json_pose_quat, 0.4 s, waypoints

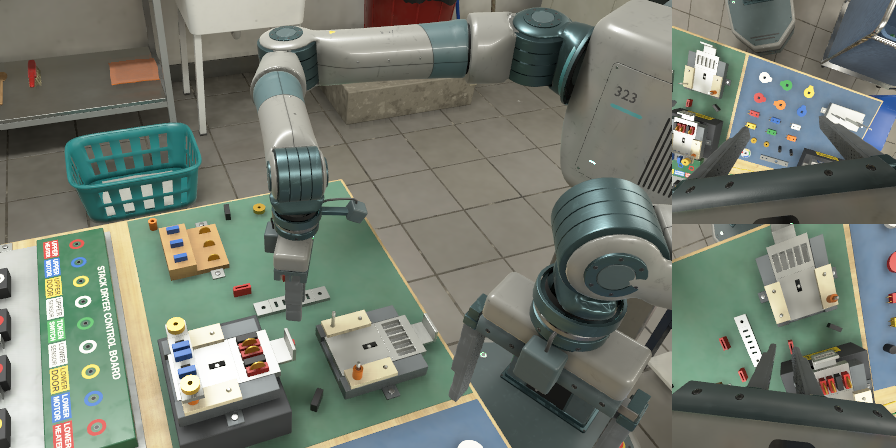R 598 -303 94, 0 1 -100, 80 60 1, 30. L 682 92 294, 0 0 -100, 0 100 0, 128. Base. Camera 1069 154 845, -58 -48 -66, -67 74 5
{"right": {"position": [0.598, -0.303, 0.094], "rotation": [0.000, -0.446, -0.895, -0.003], "gripper": 0.030}, "left": {"position": [0.682, 0.092, 0.294], "rotation": [0.001, 0.001, -1.000, -0.001], "gripper": 0.128}, "base": [0.000, 0.000, 0.000]}

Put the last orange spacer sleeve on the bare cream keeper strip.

{"right": {"position": [0.598, -0.468, 0.080], "rotation": [0.001, -0.551, -0.834, 0.000]}}
